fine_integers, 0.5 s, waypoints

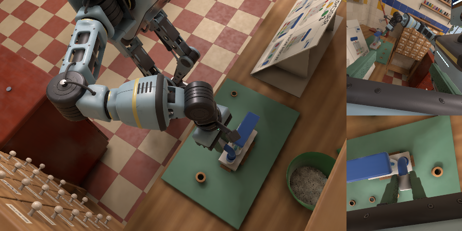R 590 -369 937, 35 1 -94, 6 -100 1, 24. L 403 265 1110, 4 -100 -7, -98 -5 18, 110. Base. Camera 684 -596 1674, -32 27 -91, 80 59 -11
59034,-36901,93657,-30861,-868,-5617,2397,40265,26534,111005,13684,-11004,10710,11000,0,0,0

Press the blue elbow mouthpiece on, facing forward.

59087,-36880,93690,-30806,-839,-5478,3997,40378,26498,110994,13691,-11001,10702,11000,-4,-10,-1
